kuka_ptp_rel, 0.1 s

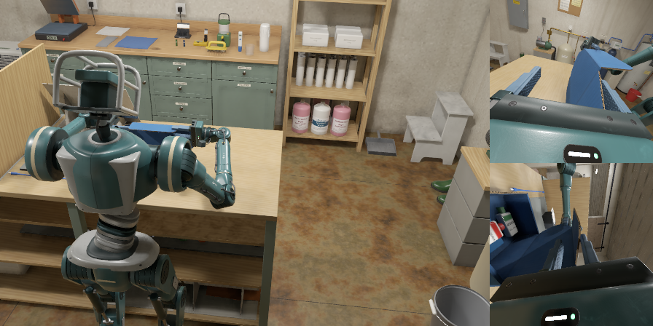R joints 29 22 -10 87 -67 81 -167, 492 -96 226, 0 100 2, -17 -2 98, 33. L joints 56 31 -47 51 144 -80 89, 583 129 204, 0 -100 1, -100 0 0, 110. Torso joints 439. Base. Camera -1090 -534 1156, 83 7 -56, 10 -99 3

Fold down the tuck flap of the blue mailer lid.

R: PTP_REL {A1 1.50, A2 0.82, A3 -1.13, A4 -0.58, A5 1.19, A6 -1.01, A7 10.03}
R: GRIP(72.6)
L: PTP_REL {A1 -0.04, A2 0.06, A3 0.01, A4 0.16, A5 0.00, A6 0.07, A7 0.04}
